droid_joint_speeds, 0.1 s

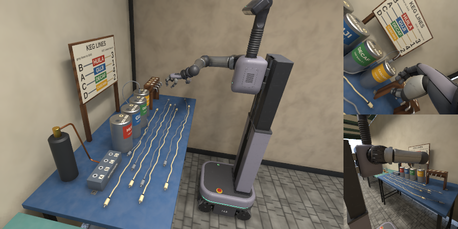R joints 81 32 91 116 21 90 -98, 537 -4 273, 39 -12 -91, 92 1 39, 19, tips 12 23 105, 20 55 105, 5 55 105, -8 34 56. Torso joints 808. Base. Camera 307 1216 726, 14 -86 -48, -98 -19 5

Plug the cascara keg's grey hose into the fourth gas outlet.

[0.00, 0.00, 0.00, -0.01, 0.00, -0.01, 0.00, 0.76, 0.000, 0.000, 0.000, 0.000, 0.000, 0.000, 0.000, 0.000, 0.000, 0.000, 0.000, 0.000, 0.000, 0.015, 0.218, 0.00]
